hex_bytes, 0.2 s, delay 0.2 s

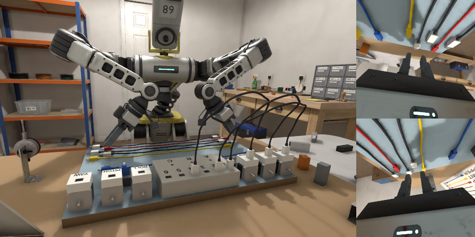R -217 213 574, -61 77 -20, 31 0 -95, 25. L 225 211 720, 61 77 20, -31 -1 95, 25. Base. Camera 285, 1 22 97, 100 -3 0

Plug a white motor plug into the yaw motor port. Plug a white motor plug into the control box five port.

8617FA8748048197FAC658697F5882800800800C66800800800
